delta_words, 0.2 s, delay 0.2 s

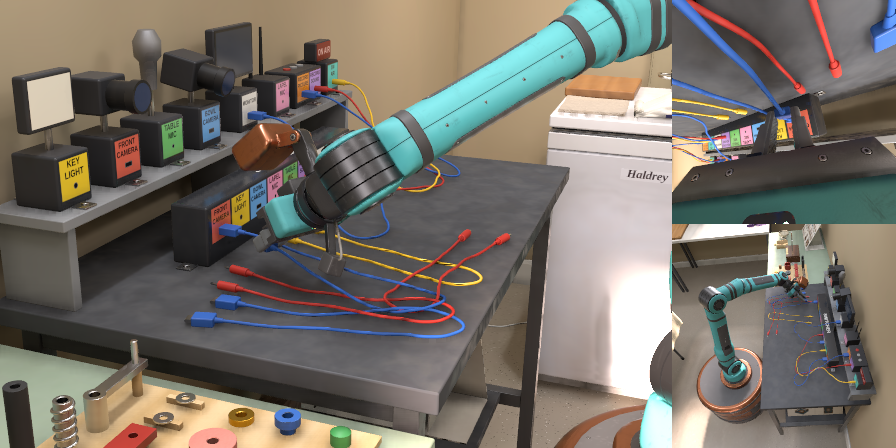R -87 410 1140, -51 60 61, -76 0 -65, 20. Camera 463, 0 32 95, 100 -1 0

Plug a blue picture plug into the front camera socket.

R left 73 up 76 near 4 tipaway 5 ccw 16 tipleft 6 close 20
